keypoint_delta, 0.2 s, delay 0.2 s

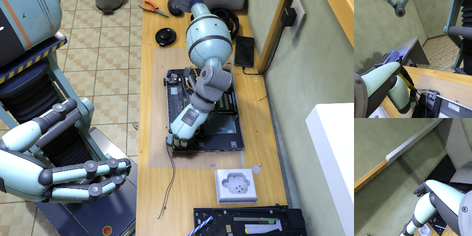R -104 322 184, 69 32 65, 67 8 -74, 96, tips 15 -12 123, 21 106 124, 4 106 125, -13 107 122. L 11 738 409, -8 100 1, 60 4 80, 0, tips 18 -34 106, 19 -55 107, 7 -44 66, -10 -41 58. Camera 814, 1 84 55, 100 -1 0

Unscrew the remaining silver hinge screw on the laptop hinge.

R500500500 L487502500512500500529502501t501494497i501506497m500499498r500499499
